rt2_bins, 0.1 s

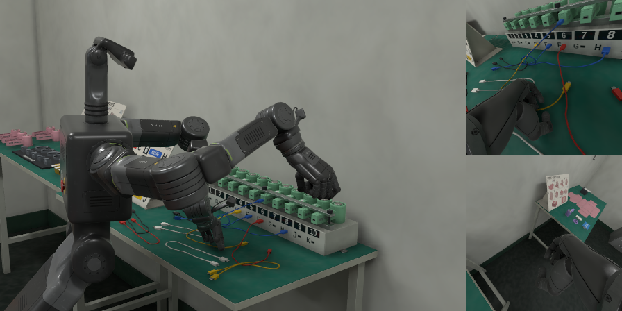R 473 -430 323, 14 25 -96, 65 -75 -10, 11, tips 17 29 107, 17 66 108, 6 43 74, -10 40 65, -21 39 60. L 402 67 1, 32 -11 -94, -30 -95 0, 11, tips 17 -29 106, 17 -65 108, 6 -43 74, -10 -40 66, -21 -39 60. Base. Camera -180 -1666 776, 32 91 -25, 94 -33 1

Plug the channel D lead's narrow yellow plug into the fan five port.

0 128 128 128 128 128 128 226 128 128 128 128 128 128 128 128 128 128 128 128 128 128 128 128 128 126 128 128 128 227 128 128 128 128 128 128 128 128 128 128 128 128 128 128 128 128 128 128
